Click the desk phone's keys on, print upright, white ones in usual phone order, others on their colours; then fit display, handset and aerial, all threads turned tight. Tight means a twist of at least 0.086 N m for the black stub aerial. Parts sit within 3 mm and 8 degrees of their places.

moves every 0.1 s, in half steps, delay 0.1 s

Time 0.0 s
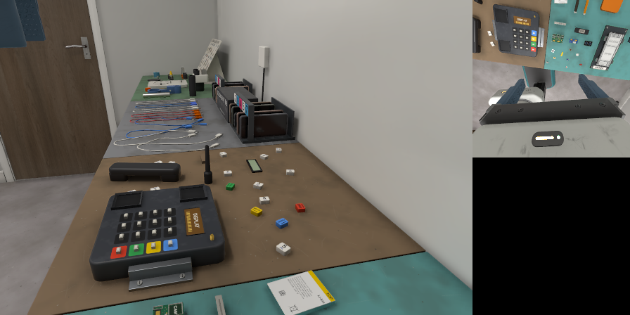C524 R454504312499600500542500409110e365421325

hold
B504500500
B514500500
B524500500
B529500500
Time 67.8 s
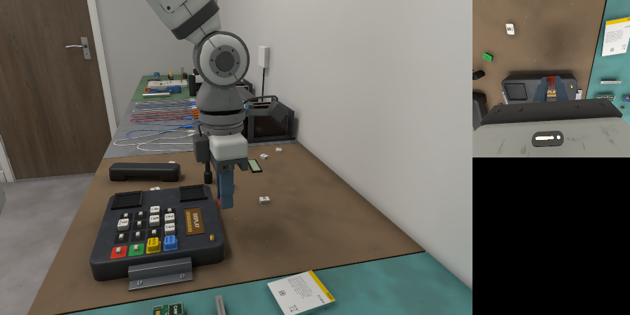C524 R488569355501600501516500401015e429439343

R385504441502616501500
R395506445502616501500
R413508453501618503500
R432508465499612502500
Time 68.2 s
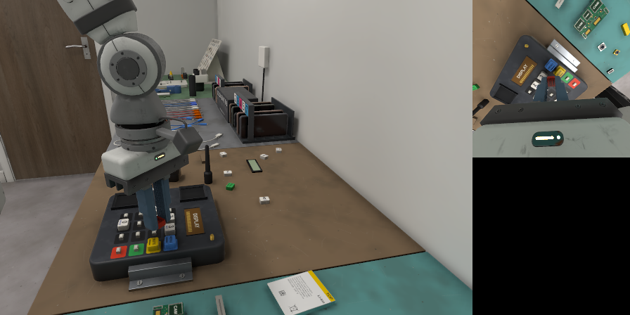C524 R463570342501600501435501424015e416431336

R455510477499584502500
R474510489500550500500
R489506494500522500500
hold
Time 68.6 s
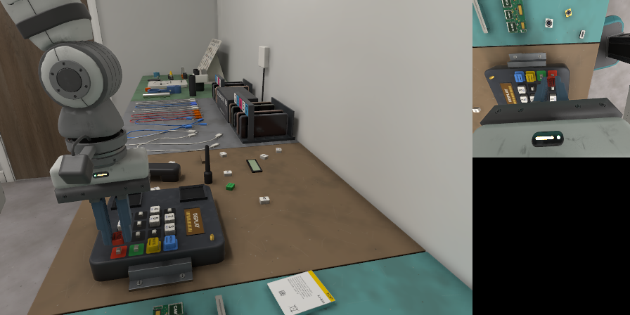C524 R452573337500600500402501479015e413429334

R500500500500502500500
hold
hold
R500506500
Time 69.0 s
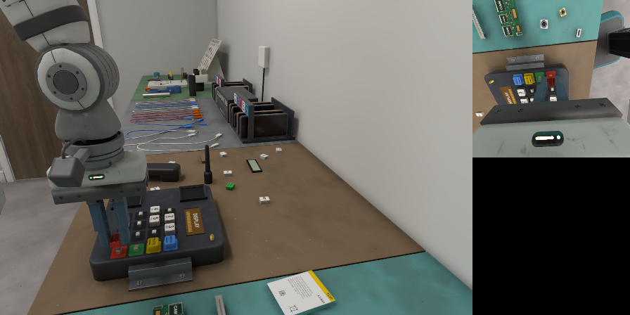C524 R452573336500600500402500481015e413429334

R500510500
R502512501
R500510500
R500508500
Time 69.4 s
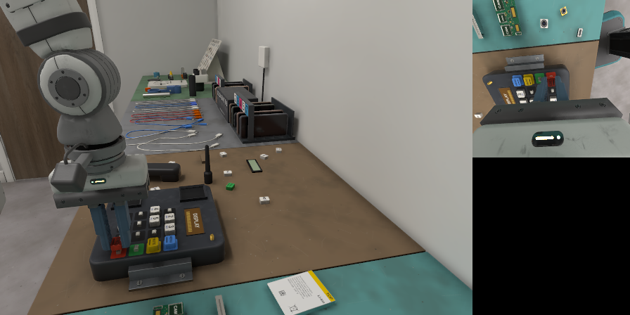C524 R452575337500600500402500481015e416431334

R500508500
hold
hold
R500508500500498500510
R500508500500498500504
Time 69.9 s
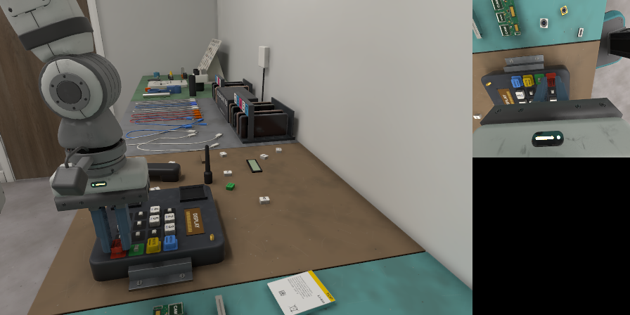C524 R452575336501600500402500481015e416431334

hold
hold
R500492500
R500480500
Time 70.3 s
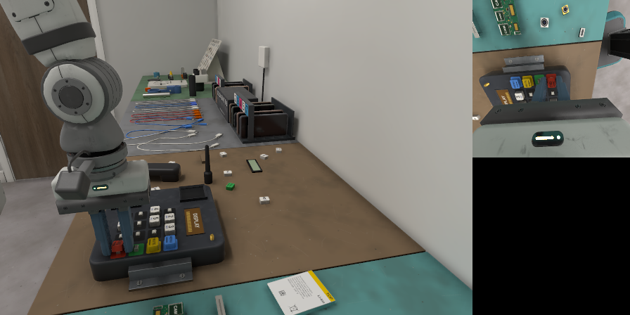C524 R452576336500600500402500480019e416431334

R508480501
R520490503
R524502504
R514510503
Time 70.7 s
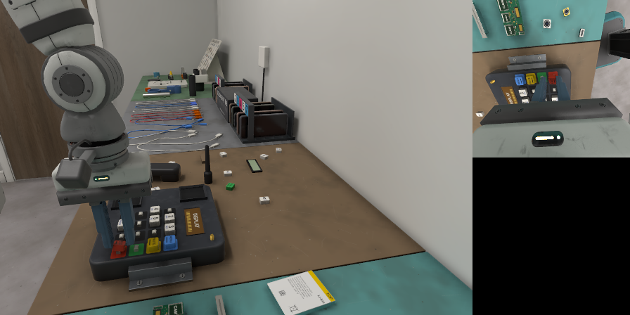C524 R454573337501600500402501480019e415430334

R504520499
R504534499
R508538501
hold
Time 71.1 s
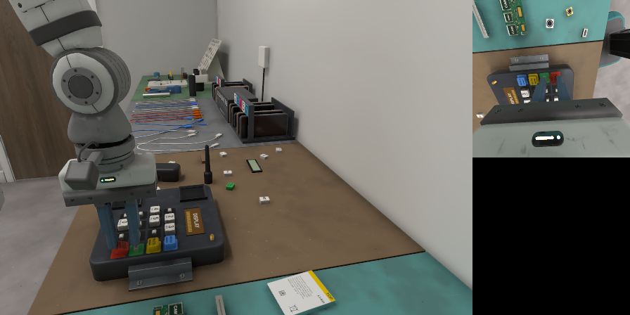C524 R455574337499600500402499480020e417431334

R512524502
R512514502
R508502501
R500500500500500500500
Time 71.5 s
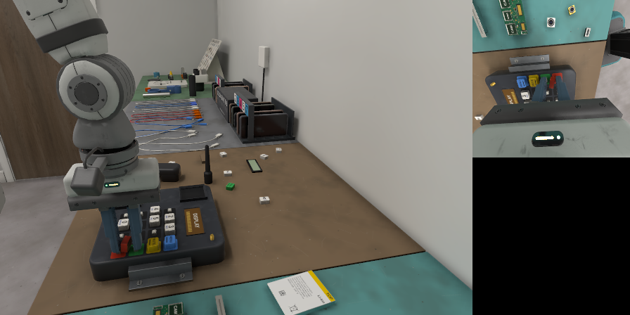C524 R456576337499600500402499480018e418432334

hold
hold
hold
hold
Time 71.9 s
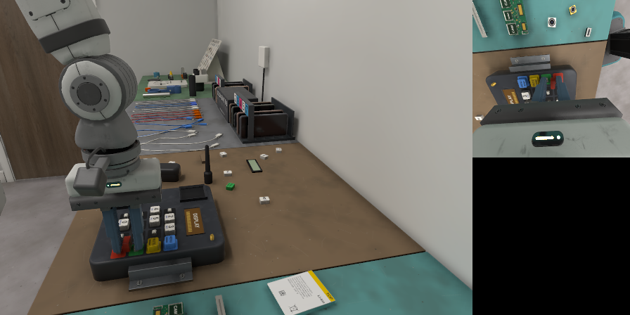C524 R456576337499600500402499480019e418432334

R500496500501500498500
R500494500
R501494498
hold
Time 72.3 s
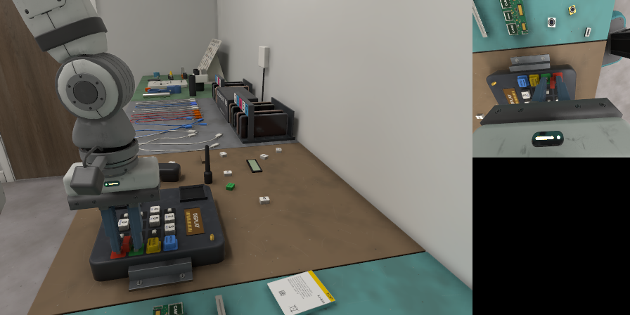C524 R456575337500600500402500480019e418432334

hold
hold
R500490506
R496482516501500498509
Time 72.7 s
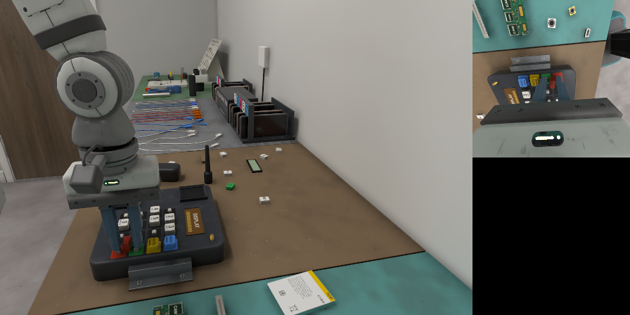C524 R456574337500600500402500480019e417431334

R491484537
R486488563500496500500
R484492590499494502500
R479494610500494500500
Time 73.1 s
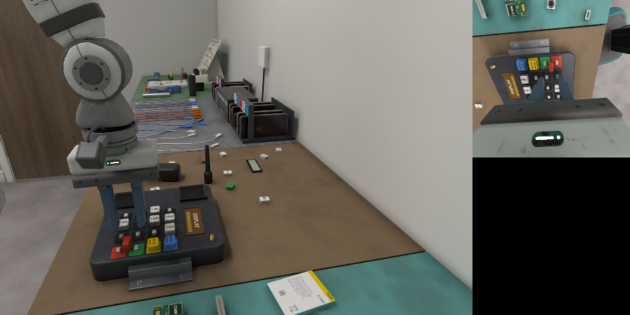C524 R453571350500600500403500478028e412429340

R482496621500494500500
R485496624502492501500
R493498625502492501500
R501498626502494501500
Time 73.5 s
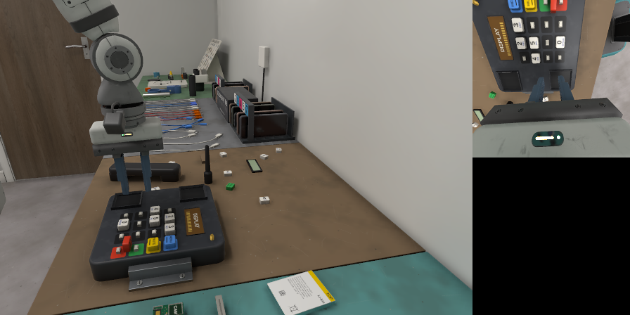C524 R450570376500600499404500473028e410431353

R514500626502494501500
R525500624502492501500
R537502620502492501500
R548502615502494501500
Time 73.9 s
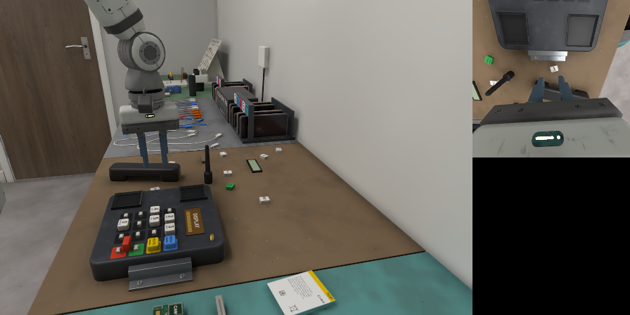C524 R454570399500600499405500468028e412435363

R558504610502494501500
R568506606500494500500
R575508599501494498500
R579510593503492499500
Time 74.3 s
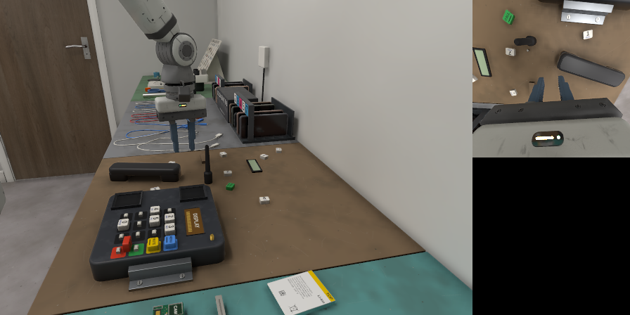C524 R469571425500600499407500464028e421448379

R578514584502492501500
R573520575500494500500
R559526560501494498500
R546526544503494499500
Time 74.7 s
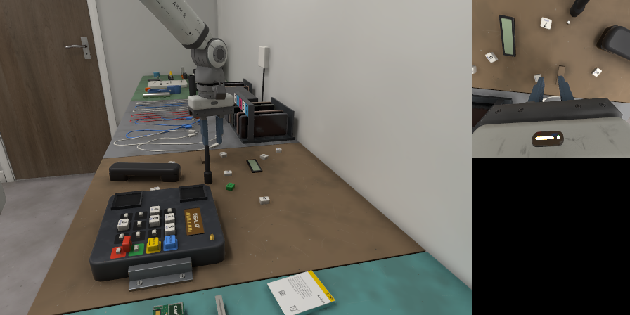C524 R483575440500600499409499459028e429459387

R527524525503494499500
R513520511
R503512503
hold
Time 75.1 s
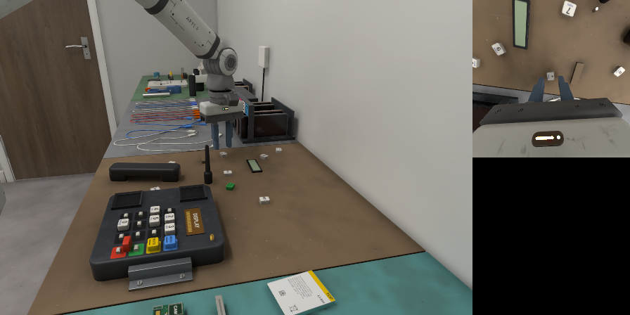C524 R488580445500600500410500456028e433468391

hold
hold
R501512496
R504524495500502500500
R503528497
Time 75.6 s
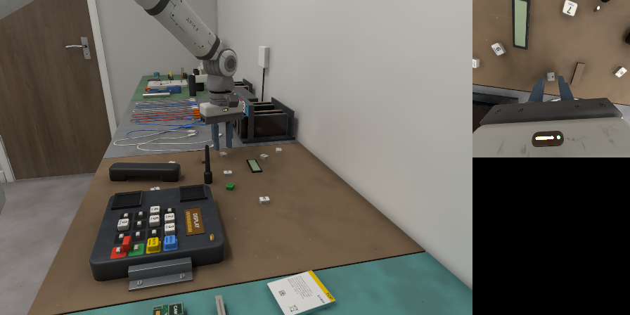C524 R488582445500600500410500456028e434470391

R501520498
R498510499
R500504500
hold
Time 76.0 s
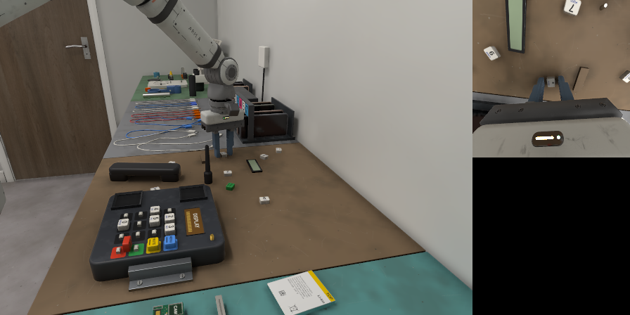C524 R488585445500600500410500457028e435472392

R500500500500500500484
hold
hold
hold
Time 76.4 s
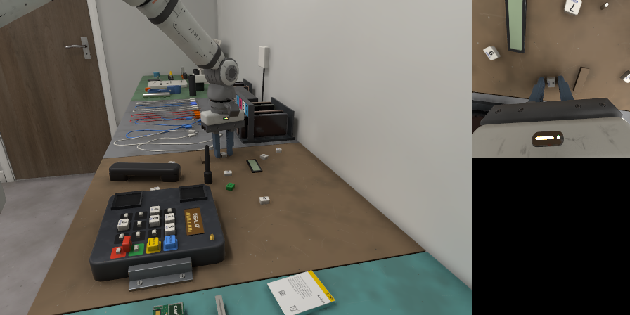C524 R489586445500600500410500457018e435472392

hold
R500498500500500500495
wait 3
R498488499
R495474496500494500500
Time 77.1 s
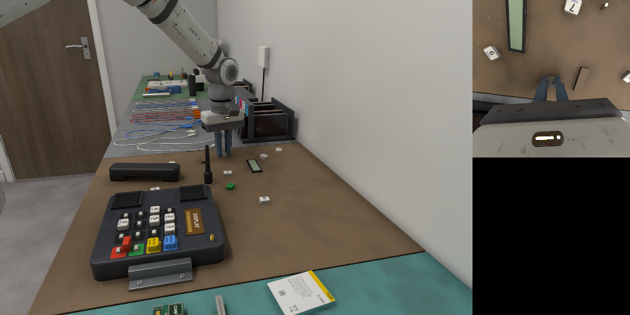C524 R489585445500600500410500457015e435472392

R485456484500472500500
R469446468500446500500
R446448442498422499500
R429458421498410499500
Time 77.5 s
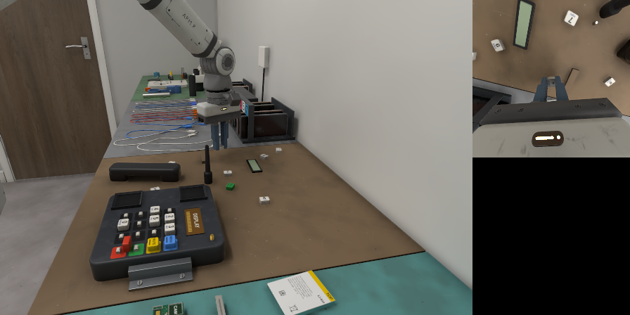C524 R484576440500600501425501434015e429459386

R420470405497404501500
R420478397497404501500
R425488390499404502500
R429494385499402502500
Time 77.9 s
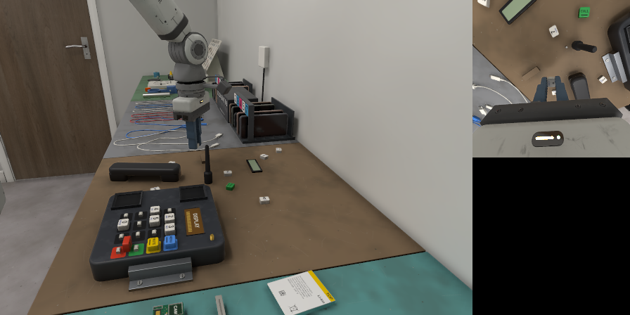C524 R467570419501600500487500401015e419443373

R439498380498402499500
R448500375498404499500
R457502372498404499500
R466502371498402499500
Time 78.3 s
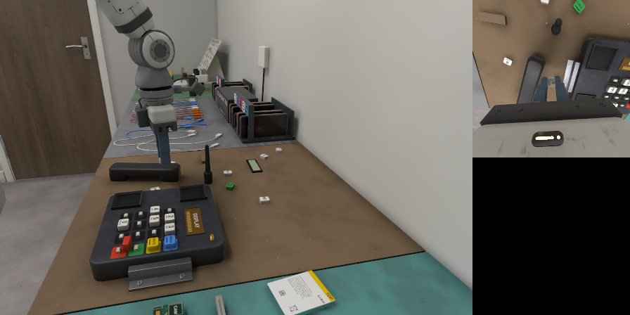C524 R456569397500600501548501412015e413435363

R475504376498402499500
R480506386496404499500
R487508406496404499500
R491508424498408499500
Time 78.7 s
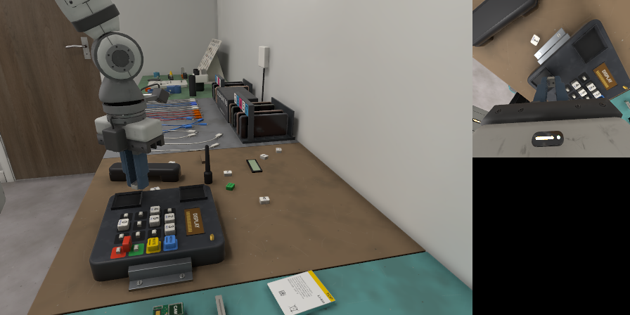C524 R449570370500600501594500466015e409430350

R495510449497430501500
R498510470498458499500
R500506487498480499500
hold
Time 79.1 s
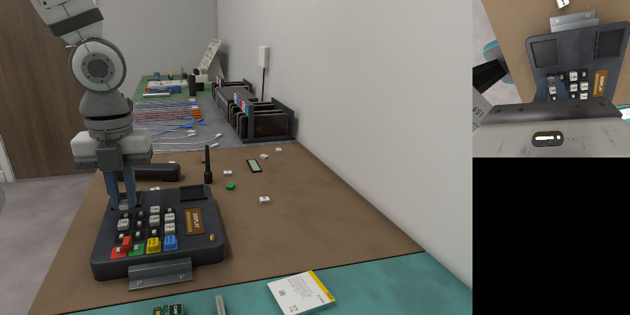C524 R448572359500600500598500517015e410429345

hold
hold
R500506500
R499512497
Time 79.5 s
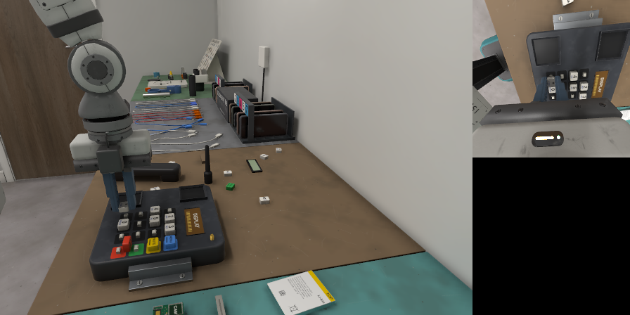C524 R448573358500600500598500520015e411430345

R501512498
R500508500
R500508500
R500510500
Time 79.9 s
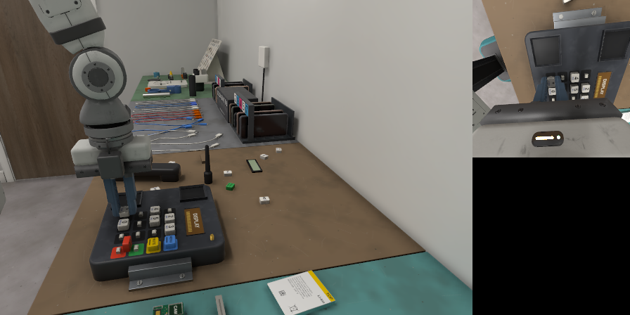C524 R448575358500600500598500520015e413431346

R500506500
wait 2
R500504500500500500510
R500504500500500500504
hold
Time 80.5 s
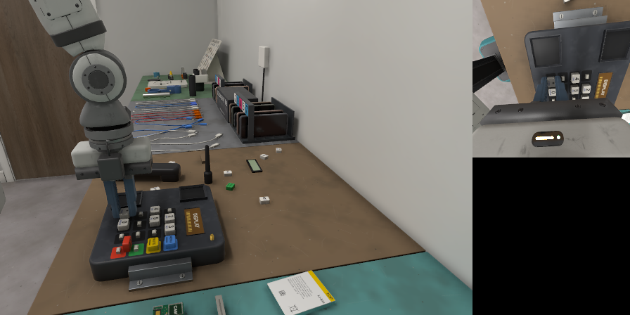C524 R448575358500600500598500520015e414431346

hold
R500492500
R500482500
R508482503
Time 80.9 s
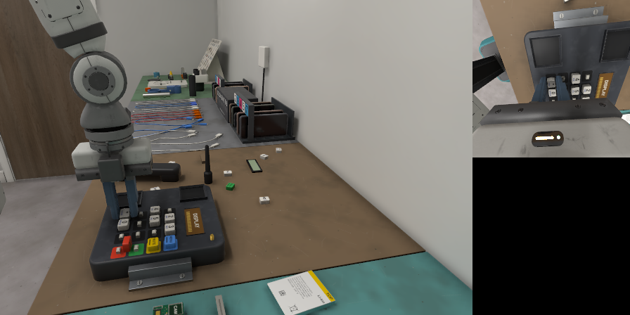C524 R448576358500600500598500520019e414431346

R519490505
R523502506
R512510502
R504520501
